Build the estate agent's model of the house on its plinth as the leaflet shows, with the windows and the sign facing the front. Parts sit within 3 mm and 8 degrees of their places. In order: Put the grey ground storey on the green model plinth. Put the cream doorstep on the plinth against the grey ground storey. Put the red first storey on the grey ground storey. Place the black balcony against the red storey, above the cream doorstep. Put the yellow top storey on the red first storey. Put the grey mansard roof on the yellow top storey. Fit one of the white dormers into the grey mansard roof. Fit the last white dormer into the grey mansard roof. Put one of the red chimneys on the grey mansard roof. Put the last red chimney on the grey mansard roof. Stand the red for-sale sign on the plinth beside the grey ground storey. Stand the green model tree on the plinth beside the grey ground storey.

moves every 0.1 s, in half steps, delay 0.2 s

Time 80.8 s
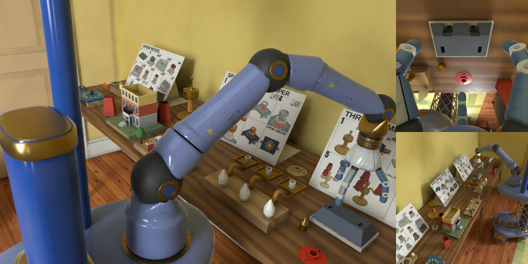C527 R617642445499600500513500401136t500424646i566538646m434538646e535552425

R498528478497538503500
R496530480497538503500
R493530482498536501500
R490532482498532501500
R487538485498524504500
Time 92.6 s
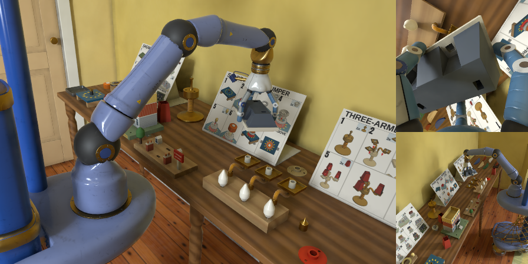C527 R551615520500600500579500561114t500431647i555528648m443530648e483544462

Rt498517501 B490555499
Rt498517502 B490556499
Rt498517502 B490557499
Rt498517502 B490557499
Rt498518502 B490557499
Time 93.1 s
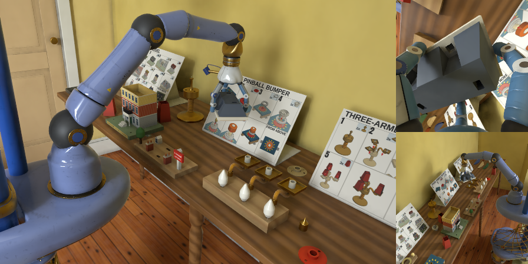C527 R529615539500600500579500561114t500431647i555528648m443530648e460544481

Rt498518501 B490558498
Rt498517501 B490557498
Rt498517501m516483500 B490557499
Rt498517502 B490556499
Rt498517502 B490556499
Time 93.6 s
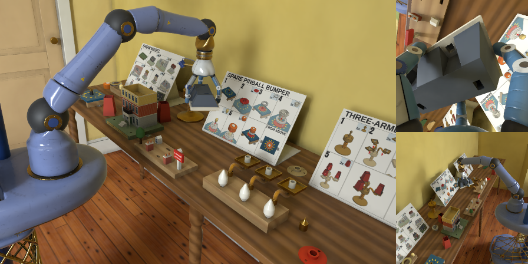C527 R505615558500600500580500560114t500431647i555528648m443530648e437544501

Rt498517502 B490555499
Rt498518502 B491553499
Rt498518502 B491552499
Rt498517501 B491550499
Rt498517501 B492548499
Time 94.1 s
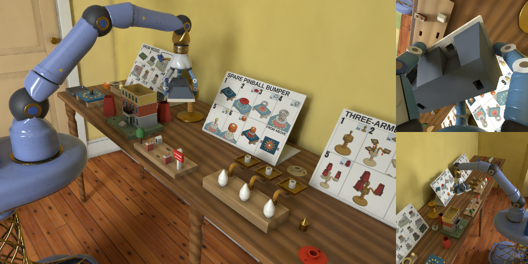C527 R483615577500600500580500560114t500431647i555528648m443530648e415544521

Rt498517501 B492546499
Rt498517502 B492545499
Rt498517502 B493542499
Rt498517502 B493539499
Rt498518502 B493536499
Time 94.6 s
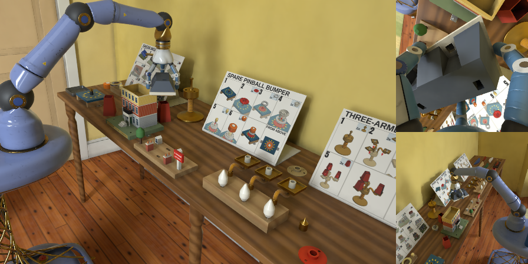C527 R465615593500600500580500560114t500431647i555528648m443530648e395544537

Rt498518501 B494534499
Rt498518501 B495531500
Rt498517501 B495528500
Rt498516502 B495525499
Rt498517502 B496522499
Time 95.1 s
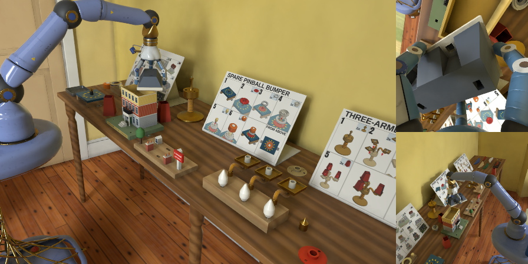C527 R451615606500600500580500560114t500431647i555528648m443530648e381544550

Rt498517502 B497518500
Rt498518502i492494500 B498515500
Rt498518502 B498511500
Rt498518501 B499508500
Rt498517502
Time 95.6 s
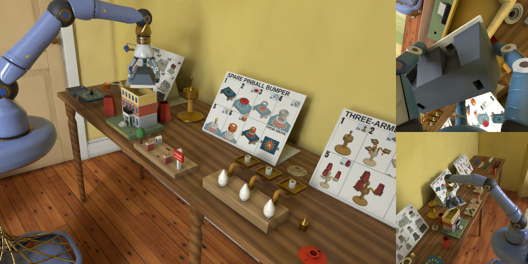C527 R443615612500600500580500559114t500431647i555528648m443530648e372544557

Rt498517502
Rt498517502
Rt498518502
Rt498518502
Rt498518502
